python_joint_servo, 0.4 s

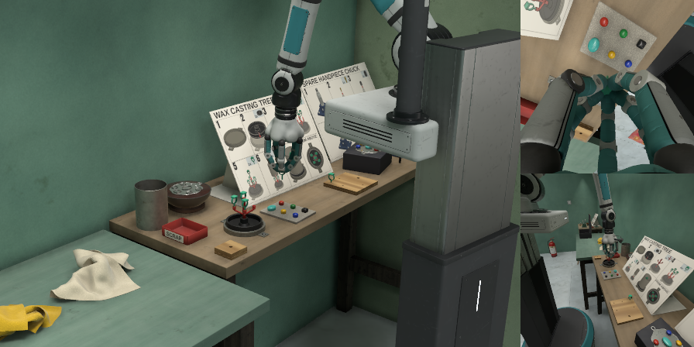R joints -14 37 129 -12 10 -140, 447 88 150, 7 -2 -100, -97 23 -7, 7, tips 0 -14 146, 13 -4 145, 6 9 145, -5 9 144, -12 -3 146. Torso joints 862. Base. Camera -1045 1407 865, 72 -60 -35, -64 -77 1
arm.servo_j([-0.245, 0.654, 2.248, -0.212, 0.178, -2.452])
arm.gripper.move(0.007)
arm.move_thumb(0.000, -0.014, 0.146)
arm.move_index(0.013, -0.004, 0.145)
arm.move_middle(0.006, 0.009, 0.145)
arm.move_ring(-0.005, 0.009, 0.144)
arm.move_little(-0.012, -0.003, 0.146)
torso.move(0.862)
base.move(0.000, 0.000, 0.000)

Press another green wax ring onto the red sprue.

arm.servo_j([-0.461, 0.681, 2.196, -0.124, 0.192, -2.682])
arm.gripper.move(0.028)
arm.move_thumb(0.000, 0.017, 0.122)
arm.move_index(-0.025, 0.004, 0.111)
arm.move_middle(-0.012, -0.022, 0.114)
arm.move_ring(0.011, -0.020, 0.117)
arm.move_little(0.027, 0.005, 0.110)
